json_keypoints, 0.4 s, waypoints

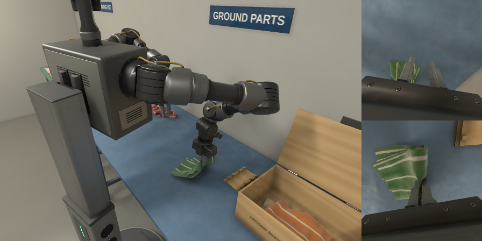R 343 -274 92, 1 6 -100, -10 -99 -6, 4. L 440 40 216, -4 -13 -99, 99 -11 -2, 31. Base. Camera -370 -711 803, 68 54 -49, 62 -79 -1
{"right": {"points": [342.0, -281.4, 211.9, 343.8, -262.4, 92.8, 341.5, -285.8, 91.4]}, "left": {"points": [444.4, 55.5, 335.1, 465.4, 36.8, 215.7, 414.7, 42.5, 216.8]}, "base": [0.0, 0.0, 0.000]}

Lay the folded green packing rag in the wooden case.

{"right": {"points": [406.1, -315.0, 349.7, 411.8, -299.1, 230.4, 407.9, -318.6, 229.3]}, "left": {"points": [444.5, 55.7, 335.0, 465.5, 37.0, 215.6, 414.8, 42.7, 216.7]}}
